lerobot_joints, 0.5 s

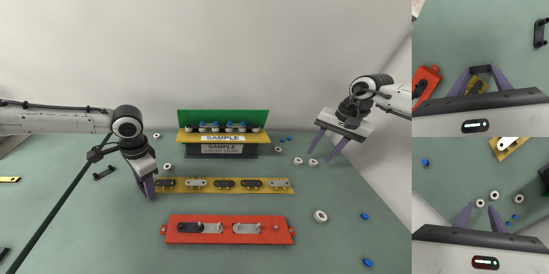R joints 93 46 -99 67 -86 85 -120, 566 -367 58, 0 0 -100, 64 77 0, 48. L joints 101 49 -114 114 93 -79 24, 385 234 21, -9 8 -99, 63 77 0, 63. Torso joints 309. Base. Camera 153 9 484, 73 8 -68, 11 -99 0
{"right_j1.pos": 92.9, "right_j2.pos": 46.3, "right_j3.pos": -98.5, "right_j4.pos": 67.0, "right_j5.pos": -85.8, "right_j6.pos": 84.9, "right_j7.pos": -120.1, "right_grip.pos": 37, "left_j1.pos": 100.9, "left_j2.pos": 48.8, "left_j3.pos": -114.0, "left_j4.pos": 114.2, "left_j5.pos": 93.1, "left_j6.pos": -79.1, "left_j7.pos": 23.8, "left_grip.pos": 49, "t1.pos": 309.2, "forward.pos": 0.0, "left.pos": 0.0, "turn_left.pos": 0.0}

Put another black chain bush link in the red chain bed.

{"right_j1.pos": 92.8, "right_j2.pos": 46.3, "right_j3.pos": -98.6, "right_j4.pos": 66.9, "right_j5.pos": -85.8, "right_j6.pos": 84.8, "right_j7.pos": -120.1, "right_grip.pos": 37, "left_j1.pos": 107.3, "left_j2.pos": 48.3, "left_j3.pos": -111.0, "left_j4.pos": 115.6, "left_j5.pos": 100.1, "left_j6.pos": -84.2, "left_j7.pos": 25.9, "left_grip.pos": 39, "t1.pos": 310.1, "forward.pos": 0.0, "left.pos": 0.0, "turn_left.pos": 0.0}
